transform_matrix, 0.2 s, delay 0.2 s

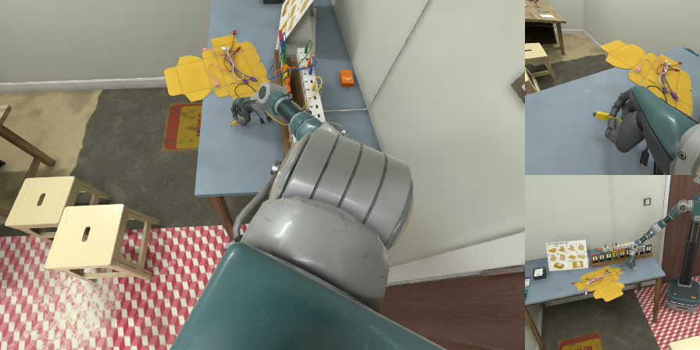R 451 -574 827, 16 29 -94, 88 -47 0, 0, tips 18 37 105, 20 52 107, 7 44 64, -10 40 57, -21 40 52. Base. Head -63 62. Camera 82 -64 1564, 21 -41 -88, -89 -46 0
matrix: 0.439 0.884 0.159 0.451 0.834 -0.467 0.293 -0.574 0.334 0.004 -0.943 0.827; gripper: 0.000; thumb: 0.018 0.037 0.105; index: 0.020 0.052 0.107; middle: 0.007 0.044 0.064; ring: -0.010 0.040 0.057; little: -0.021 0.040 0.052
base: 0.000 0.000 0.000
head: -1.097 1.081

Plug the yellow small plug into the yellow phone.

matrix: 0.448 0.884 0.136 0.451 0.848 -0.468 0.249 -0.573 0.283 0.004 -0.959 0.931; thumb: 0.018 0.042 0.103; index: 0.020 0.046 0.104; middle: 0.007 0.045 0.063; ring: -0.010 0.042 0.057; little: -0.021 0.041 0.051
